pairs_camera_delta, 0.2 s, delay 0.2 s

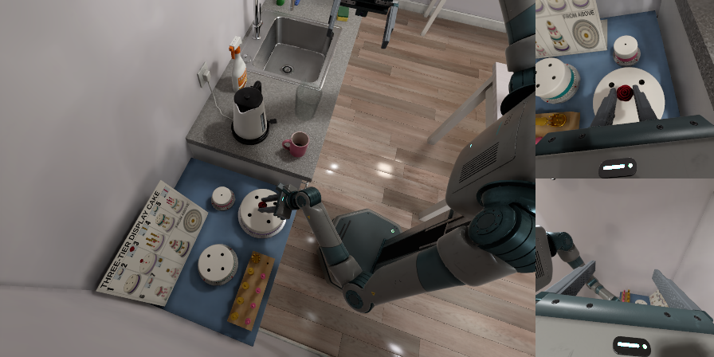R 225 -358 657, -28 91 -31, -96 -26 10, 128. L -19 113 1109, -62 17 77, 28 -87 41, 36. Base. Camera 1196, 2 -42 -91

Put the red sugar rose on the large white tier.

R: position x=+0 y=+0 z=+0 rotation rx=+0.0 ry=-0.1 rz=+0.0 | L: position x=-1 y=+11 z=+28 grip=-4 | base forward=+0 left=+0 turn_left=+0.0
